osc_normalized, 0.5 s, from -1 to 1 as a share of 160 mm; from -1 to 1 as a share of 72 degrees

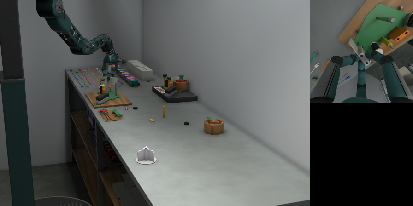R 445 429 910, -15 5 -99, -96 -25 14, 12, tips 0 -11 151, 17 10 154, -10 6 151. Base. Camera -117 -2298 1526, 29 92 -27, 95 -30 0

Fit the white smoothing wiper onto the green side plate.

[-0.034, 0.056, -0.091, -0.074, -0.084, 0.179, 1.00, 0.000, 0.000, 0.000, 0.000, 0.000, 0.000, 0.000, 0.000, 0.000, 0.000, 0.000, 0.000]
